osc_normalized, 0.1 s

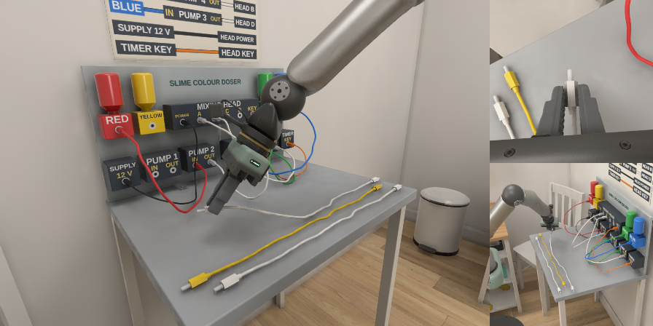R 503 209 85, 24 53 -81, 91 -41 0, 13. Camera 127 422 287, 76 -58 -28, -61 -79 -4

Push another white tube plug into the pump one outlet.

[0.072, -0.044, 0.029, 0.001, 0.001, -0.118, 0.99]
